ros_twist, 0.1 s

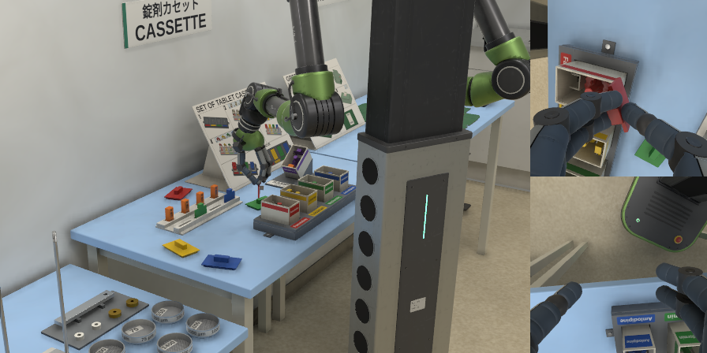R 221 -229 153, 0 1 -100, -49 87 1, 68, tips 0 -43 145, 12 42 147, -12 42 147. L 292 207 145, -20 -14 -97, 79 56 -24, 2, tips 0 11 145, 12 -5 145, -12 -11 147. Base. Camera -1414 1069 860, 83 -43 -35, -46 -89 0

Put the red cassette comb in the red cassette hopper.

right_twist: {linear: {x: 0.000, y: 0.000, z: 0.000}, angular: {x: 0.00, y: 0.00, z: 0.00}}
right_gripper: {position: 0.068}
right_thumb: {thumb_x: 0.000, thumb_y: 0.000, thumb_z: 0.000}
right_index: {index_x: 0.000, index_y: 0.000, index_z: 0.000}
right_middle: {middle_x: 0.000, middle_y: 0.000, middle_z: 0.000}
left_twist: {linear: {x: -0.026, y: -0.062, z: 0.002}, angular: {x: 0.01, y: 0.02, z: -0.95}}
left_gripper: {position: 0.000}
left_thumb: {thumb_x: 0.000, thumb_y: 0.000, thumb_z: 0.000}
left_index: {index_x: 0.000, index_y: 0.000, index_z: 0.000}
left_middle: {middle_x: 0.000, middle_y: 0.000, middle_z: 0.000}
cmd_vel: {linear: {x: 0.000, y: 0.000}, angular: {z: 0.00}}
